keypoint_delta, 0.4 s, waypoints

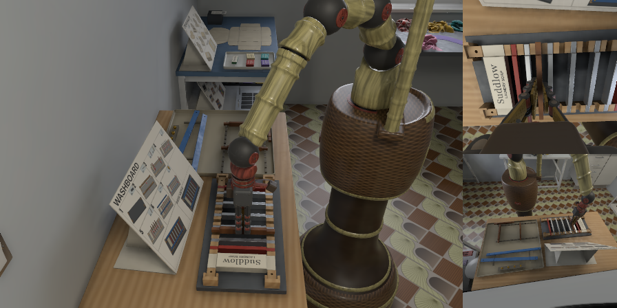R 26 872 829, 0 100 0, 5 0 100, 11. Base. Camera 950, -1 59 81, 100 1 0

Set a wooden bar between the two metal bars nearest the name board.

R500504500501500511499500489 B501500500
